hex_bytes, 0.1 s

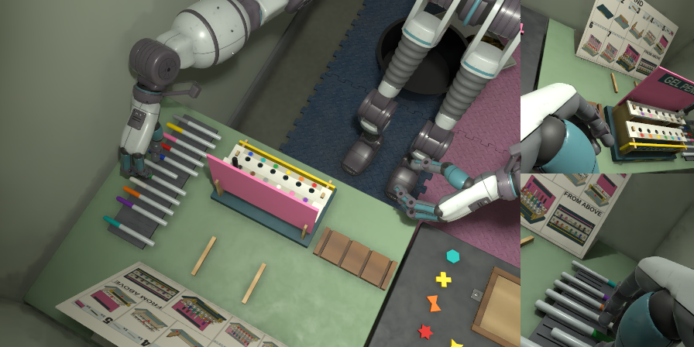R -275 1095 465, -2 98 -18, -48 -17 -86, 22, tips 22 37 153, 30 79 155, 5 79 155. L 308 984 378, -65 47 60, 51 -31 80, 40, tips 21 -28 153, 30 -88 155, 6 -88 154. Camera 1147, -1 93 37, 100 1 0

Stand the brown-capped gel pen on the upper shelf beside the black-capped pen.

7747E981986A79D7E8D04800800800800800800800800800800800800800800800A99800800800800800800800800800
